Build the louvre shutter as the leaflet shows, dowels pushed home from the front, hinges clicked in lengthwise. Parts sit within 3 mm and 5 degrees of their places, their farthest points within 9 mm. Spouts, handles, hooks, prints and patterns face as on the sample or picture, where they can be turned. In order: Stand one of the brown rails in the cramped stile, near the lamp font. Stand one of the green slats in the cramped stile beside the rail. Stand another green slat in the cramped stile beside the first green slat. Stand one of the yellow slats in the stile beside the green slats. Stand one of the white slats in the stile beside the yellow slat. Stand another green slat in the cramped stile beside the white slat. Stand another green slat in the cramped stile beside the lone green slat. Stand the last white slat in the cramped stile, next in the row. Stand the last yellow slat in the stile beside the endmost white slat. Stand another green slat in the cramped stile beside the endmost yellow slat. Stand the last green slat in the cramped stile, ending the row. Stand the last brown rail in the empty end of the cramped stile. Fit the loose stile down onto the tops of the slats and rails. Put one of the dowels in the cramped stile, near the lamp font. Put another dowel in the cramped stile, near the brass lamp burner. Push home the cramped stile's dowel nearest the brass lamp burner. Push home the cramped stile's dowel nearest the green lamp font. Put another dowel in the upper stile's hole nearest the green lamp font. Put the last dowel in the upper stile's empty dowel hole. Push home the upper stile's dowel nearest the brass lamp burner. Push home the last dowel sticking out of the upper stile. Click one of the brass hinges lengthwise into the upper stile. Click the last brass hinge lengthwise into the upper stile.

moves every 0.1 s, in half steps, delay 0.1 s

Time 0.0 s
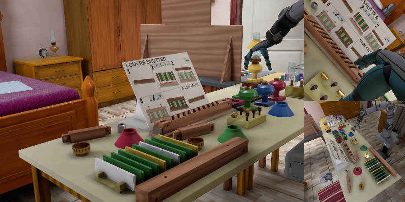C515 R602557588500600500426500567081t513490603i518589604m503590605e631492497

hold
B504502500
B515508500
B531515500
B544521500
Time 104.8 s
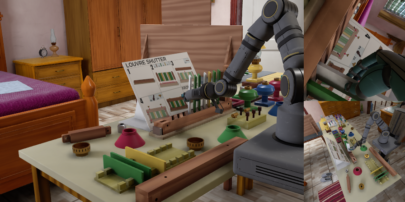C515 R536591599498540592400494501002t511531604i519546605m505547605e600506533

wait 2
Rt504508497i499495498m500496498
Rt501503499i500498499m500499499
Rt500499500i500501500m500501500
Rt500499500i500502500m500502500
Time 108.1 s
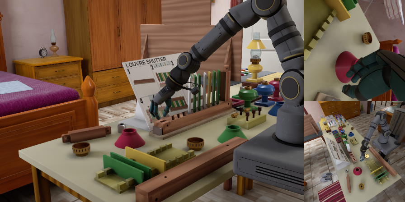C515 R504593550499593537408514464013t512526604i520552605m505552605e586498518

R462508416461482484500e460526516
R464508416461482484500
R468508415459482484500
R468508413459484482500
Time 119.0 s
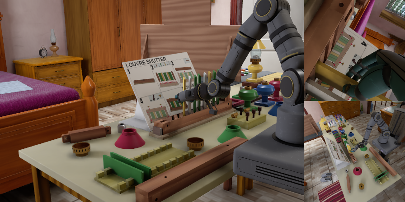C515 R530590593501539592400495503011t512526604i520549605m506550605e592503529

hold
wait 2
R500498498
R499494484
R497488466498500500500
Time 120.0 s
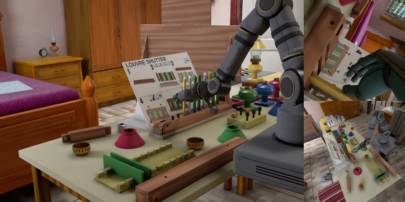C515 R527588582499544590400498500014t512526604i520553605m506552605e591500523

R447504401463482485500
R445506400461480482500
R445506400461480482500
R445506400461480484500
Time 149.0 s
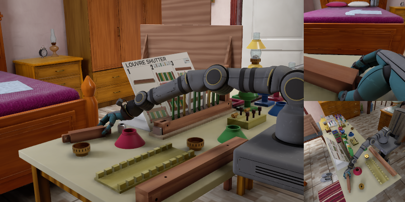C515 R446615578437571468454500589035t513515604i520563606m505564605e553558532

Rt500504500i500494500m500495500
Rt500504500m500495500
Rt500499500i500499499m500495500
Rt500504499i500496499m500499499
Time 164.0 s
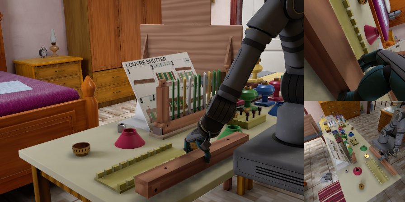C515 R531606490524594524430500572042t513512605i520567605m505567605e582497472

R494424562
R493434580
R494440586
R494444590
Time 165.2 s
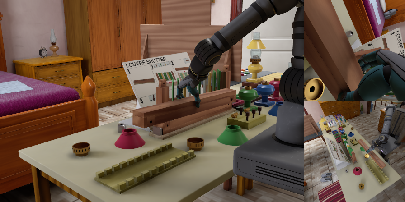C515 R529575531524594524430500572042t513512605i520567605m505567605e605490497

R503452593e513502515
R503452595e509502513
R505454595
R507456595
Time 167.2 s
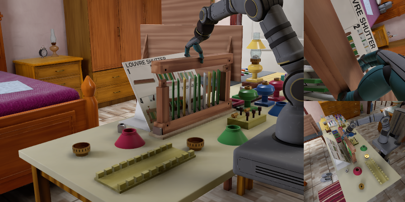C515 R544553611525594523430501572042t513512605i520567605m505567605e578498509

hold
hold
hold
hold
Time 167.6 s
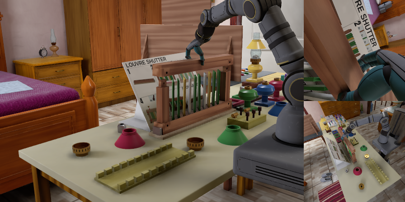C515 R545555612524594523430500572042t513512605i520567605m505567605e578499511

hold
hold
R500496498t500521496i499489499m501490498
hold
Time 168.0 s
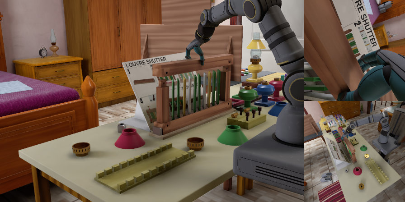C515 R545554612524594524430500572042t513512605i520567605m505567605e578499510

hold
hold
R500488500
R500484500
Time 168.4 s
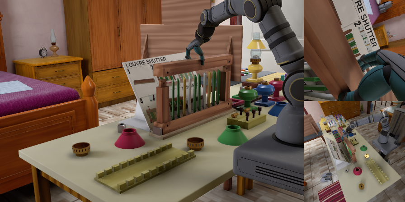C515 R545554612525594524430500572042t512512605i520567605m506567605e578498510

R500486498504502498500
R502494496506504497500
hold
R500498498504502496500
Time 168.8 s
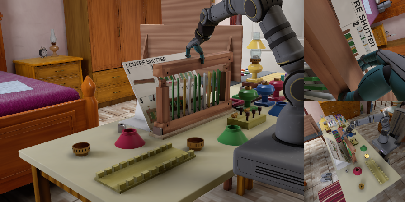C515 R545553612526593525431499573042t512512605i520567605m506567605e578498509

R500498500
R500498500
hold
hold
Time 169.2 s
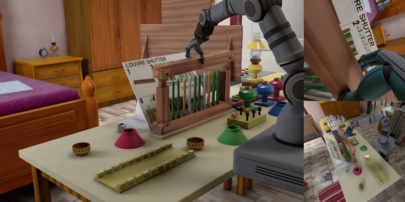C515 R545553611527593526432499573042t512512605i520567605m506567605e578498508

hold
R502500500498500502500
R502504502498500504500t502521495
R502506502496502504500
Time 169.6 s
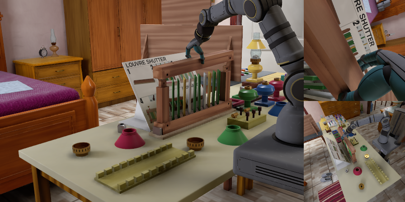C515 R545553611527593526432499573042t512512605i520567605m506567605e578498509

R502506502498502504500
R502504500
hold
hold
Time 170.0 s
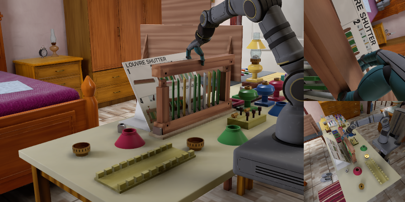C515 R546555612525594524432499574042t513512604i520567605m506568605e578498509

hold
R500490500
R500484500
R498484500502498498500
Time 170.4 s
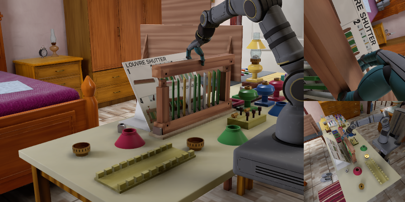C515 R546554612525594524432499574042t513512604i520567605m506568605e578498509

R498490500502496496500
R498496500
R500498500502496498500
hold
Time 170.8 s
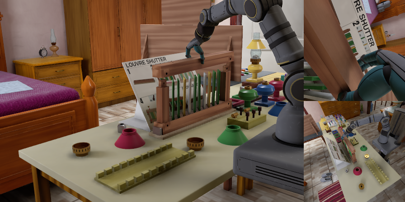C515 R545553612526593526431499572042t513512604i520567606m506568605e578498509

hold
hold
R502504500500502502500
R502512500498502504500
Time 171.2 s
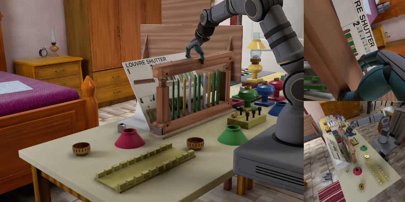C515 R545553612526593527430499572042t513512604i520567606m506568605e578498509

R502516500
R502514500
R500510500
R500510498
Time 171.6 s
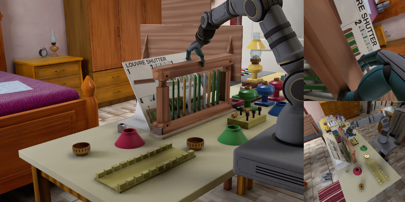C515 R545556612525593526431498572042t513512604i520567606m506568605e578498509

R500510500
R500512500
R504512500
R504512500
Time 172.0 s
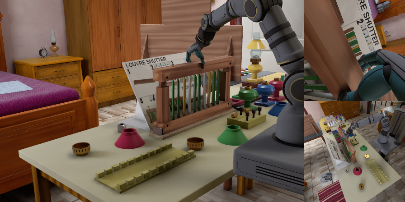C515 R546558612525593526431498572042t513513604i520567605m506568605e578498510

R504508498
hold
hold
hold
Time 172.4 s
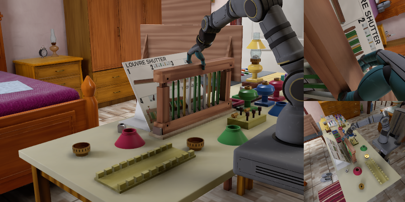C515 R546560612525593526431498572042t513513604i520567606m506568605e578498510

R500498500500498500500
hold
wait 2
R500504500t502525495i499486498m498487497
R500512500t503535489i499481496m498482494
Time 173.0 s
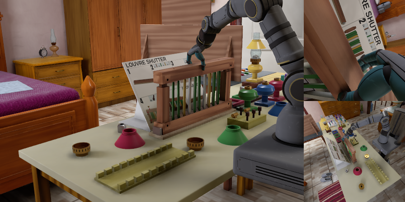C515 R546560612525593526431498572042t513512604i520567606m506568605e579498510

R502522500t504537488i498480496
R500528498t504538486i498478495m499479493
R500532498m500480494
R498538500
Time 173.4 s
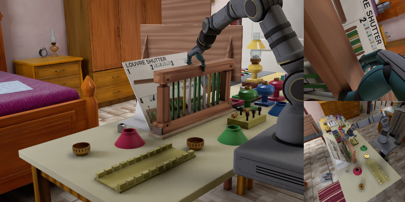C515 R546561612524593527431497572041t512513604i519567605m504567605e578498510

R496540502
R492540503
R492540503494498497500
hold
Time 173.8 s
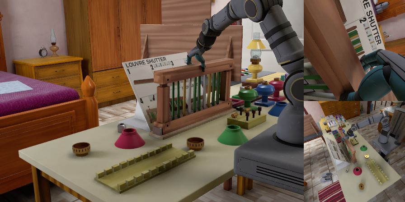C515 R546562612524593528431496572041t510513604i518566605m504567605e578499511

hold
hold
R492516499498498498500
R488498499502500498500
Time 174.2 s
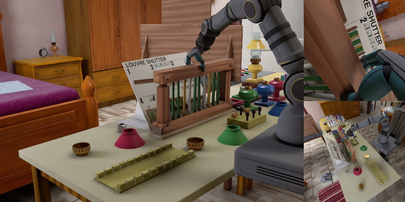C515 R545562612524593527431497572041t509512604i518565605m504566604e577499511

R488496499
R490500497
R494508495
R494518495
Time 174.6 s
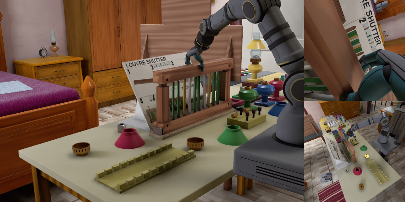C515 R545561613525593528432496573041t510512604i519565605m505566605e577499510

R494526495
R494534495
R498540496
R500546496
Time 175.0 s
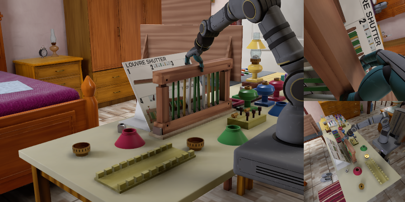C515 R544562612524592529432495573041t509512604i519565605m505566605e577499510

R502546496
R505548494
hold
hold
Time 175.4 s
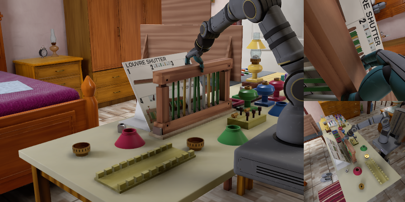C515 R544562612524592531432493573041t507513603i518566605m504567604e577499510

hold
hold
hold
hold
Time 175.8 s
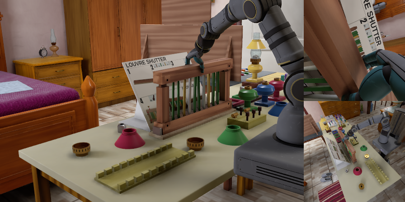C515 R544563612524592531432493573041t507513603i518566605m504567604e577499510

hold
hold
hold
hold
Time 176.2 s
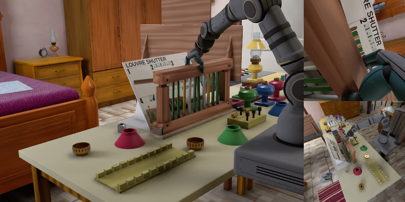C515 R544563612524592531432493573041t507513603i518566605m504567604e577499510

hold
hold
hold
hold
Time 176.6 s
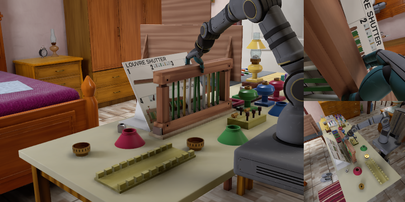C515 R544563612524592531432493573041t507513603i518566605m504567604e577499510

hold
hold
hold
hold
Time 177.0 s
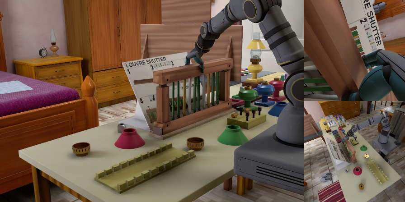C515 R544563612524592531432493573041t507513603i518566605m504567604e577499510

hold
hold
R500516498496500498500e490502497
R498498496498502498500
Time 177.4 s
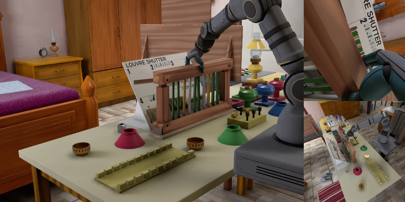C515 R544563612524592531432493573041t507513603i518566605m504567604e577499510

R498494496500502498500
R500498496500502500500
R502504496t507539487
R500508498
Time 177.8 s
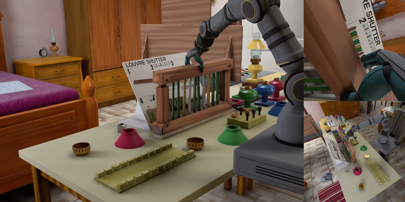C515 R544562611525592531432494573041t509512604i520566605m505567605e576499508

R494508501
R486508503
R486504505
R490500501
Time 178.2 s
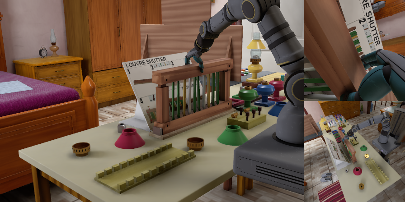C515 R544562612524592531433493574041t509512604i520566605m505567605e576499508

hold
R500502498
R500510498
R502518498
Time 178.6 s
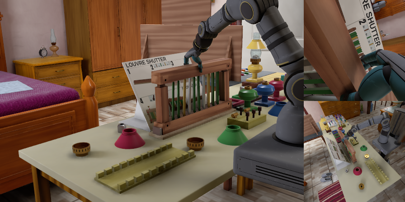C515 R543562612525592530433494574041t509512604i520566605m505566605e575499508

R502528498
R502536498
R504542498
R504546498
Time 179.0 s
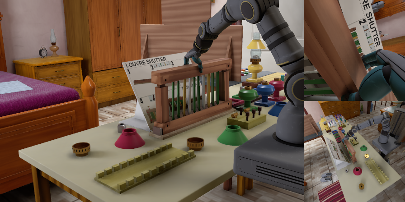C515 R543563612524592532433492574041t507513603i519566605m505567605e575499509

R508548497
R513548495
R497502506500500500500
hold
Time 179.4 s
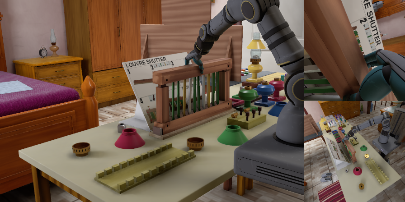C515 R544564611524591533433491574041t504513603i519566605m504568605e575499508

hold
hold
hold
hold
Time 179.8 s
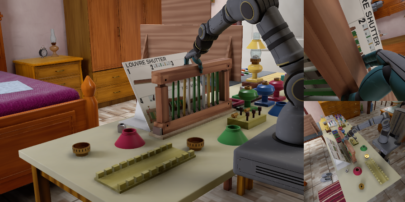C515 R543563612524591533433491574041t507512604i520566605m506567605e575499508

hold
hold
R500502502t507538488i498481496m499482495
R500504502t503519497i499491499m500491498
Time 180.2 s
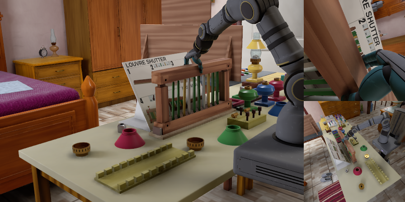C515 R543563612524591532433491574041t507512604i520566605m506567605e575499508

R500502502t500499500i501500500m500499500
R500500502i500501500m500501500
Rt500499500i500502500m500502500
R500498500t501499500i500502500m500502500
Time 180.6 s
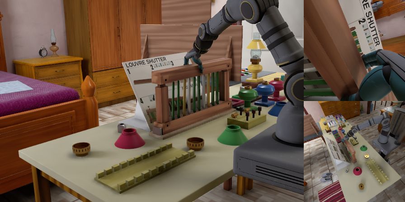C515 R543563612524591532433491574045t506509604i520567605m506568605e575499508

R500494500t501498500i500503500m500503500
R498486498t503491500i500509500m500508500
R495476493t505492500i500507500
R491464487t504495501m500504500
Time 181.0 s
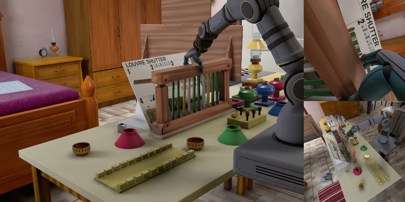C515 R543562612524591533433491574055t508505604i520573605m506573605e575499508

R488456483t503500501i500501500
R489456485
R491462487t501502500
R495476493
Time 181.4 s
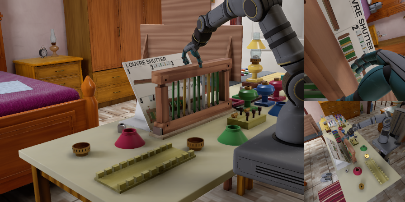C515 R541555609524591533433491574060t512503605i520575605m506575605e576498505

Rt501501500
hold
hold
hold
hold
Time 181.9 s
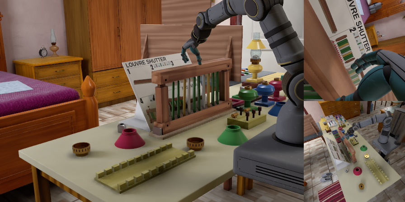C515 R540553609524591533433491574059t513504605i520575605m506575605e577497504

hold
R500502502
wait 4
Rt514506501i500508499m500503501
Rt537527495i501521494m499514501
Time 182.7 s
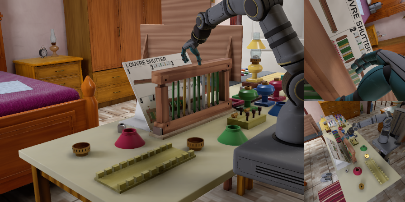C515 R540553609524591533433491574059t513504605i520575605m506575605e576497504

Rt547549481i502533486m499533495
Rt534564466i502533482m498542487
Rt504569459i501524484m498535484
Rt494561464i501514488
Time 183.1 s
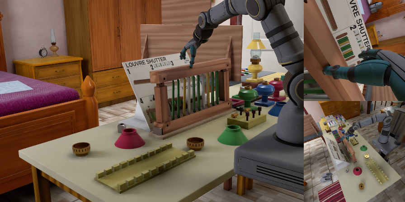C515 R543553609525591532433492574070t561528596i522609592m504612600e577497504

Rt488553470i500504496m500509492
Rt490540482i497492507m500499501
Rt480533489i492466521m499468515
Rt469522492i493440522m500427505
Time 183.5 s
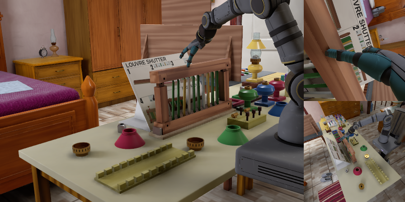C515 R545553608524591534429493570068t571538585i521613588m504623591e579496504

Rt459512489i495432512m501419475
Rt452504478i499453502m502443458
Ri500477497
Rt476510472i500495499
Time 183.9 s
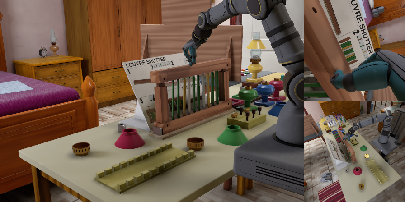C515 R540553607523591533430492571000t530535585i514546606m504538571e578497504

Rt494499490i500498499
hold
R500500500t500499500i500497499
Ri500498500
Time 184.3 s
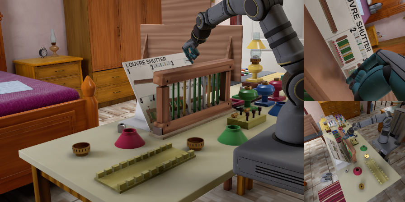C515 R540553609524591533433491574000t518537567i514541605m505537563e576497504

Ri500498499
Ri500499500
Ri500501500
Ri500501501
R491492491496498504500
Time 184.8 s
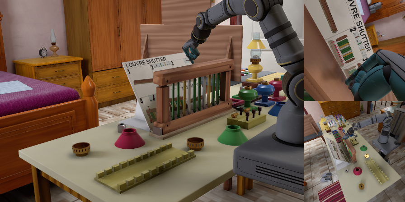C515 R540553609524591533433491574000t518537567i515539604m505537563e576497504

R474480475493496509500
R452466453488492519500i500501501
R434458434483490527500
R423460420479488530500
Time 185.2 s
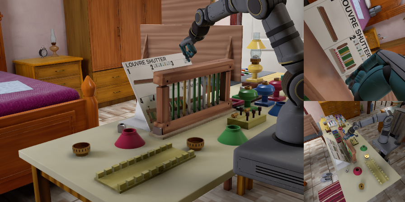C515 R535549604517594529432490573000t518537567i515540605m505537563e578496503

R417468416477486534500
R416484414477486534500
R416500414477486536500
R421516418479486532500
